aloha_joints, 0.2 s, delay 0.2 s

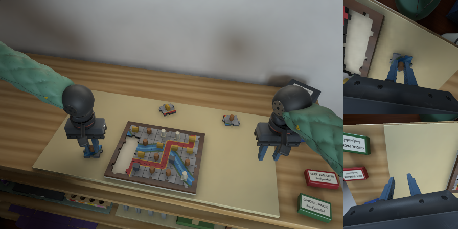R joints 126 77 -121 120 -82 90 25, 615 -472 96, 0 0 -100, -26 96 0, 34. L joints 121 35 -122 132 -79 64 103, 537 71 33, 0 0 -100, -26 97 0, 17. Torso joints 503. Camera 77 -316 733, 69 18 -70, 27 -96 2
[2.119, 0.605, -2.129, 2.310, -1.375, 1.117, 1.799, 0.16, 2.198, 1.350, -2.113, 2.090, -1.429, 1.569, 0.436, 0.30, 0.503]

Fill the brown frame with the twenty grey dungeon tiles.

[2.129, 0.609, -2.119, 2.310, -1.358, 1.127, 1.793, 0.00, 2.198, 1.350, -2.113, 2.090, -1.430, 1.569, 0.436, 0.30, 0.503]
